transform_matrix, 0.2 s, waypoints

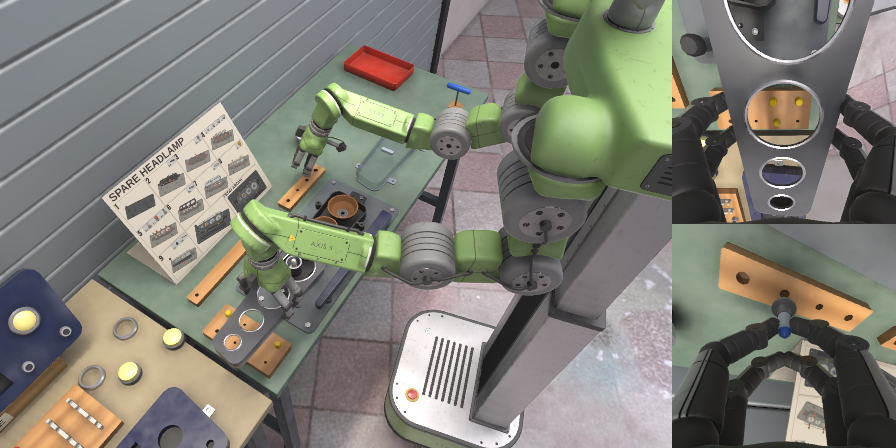R 637 -174 74, 37 8 -93, -20 98 0, 5, tips 18 -9 146, 18 11 146, -18 4 145, -18 -5 144. L 512 298 159, 0 0 -100, -97 26 0, 92, tips 19 54 147, 18 -54 147, -18 -51 147, -18 52 147. Base. Camera 213 749 1094, 20 -58 -79, -94 -33 0
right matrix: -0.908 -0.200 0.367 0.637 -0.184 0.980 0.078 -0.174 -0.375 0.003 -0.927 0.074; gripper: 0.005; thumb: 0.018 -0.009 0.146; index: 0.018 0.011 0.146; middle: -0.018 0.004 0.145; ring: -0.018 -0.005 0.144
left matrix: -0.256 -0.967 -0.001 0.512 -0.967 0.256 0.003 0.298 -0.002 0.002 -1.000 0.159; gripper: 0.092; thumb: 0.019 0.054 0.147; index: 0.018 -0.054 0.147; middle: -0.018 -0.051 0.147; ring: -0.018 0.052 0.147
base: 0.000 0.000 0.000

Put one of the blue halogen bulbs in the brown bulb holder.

right matrix: -0.908 -0.200 0.367 0.638 -0.184 0.980 0.078 -0.173 -0.375 0.004 -0.927 0.058; gripper: 0.000; thumb: 0.018 0.024 0.123; index: 0.018 -0.036 0.110; middle: -0.018 -0.037 0.111; ring: -0.018 0.036 0.111
left matrix: -0.256 -0.967 -0.001 0.512 -0.967 0.256 0.004 0.298 -0.004 0.002 -1.000 0.159; gripper: 0.077; thumb: 0.019 0.023 0.144; index: 0.018 -0.007 0.139; middle: -0.018 -0.005 0.138; ring: -0.018 0.007 0.138
base: -0.001 0.000 0.000
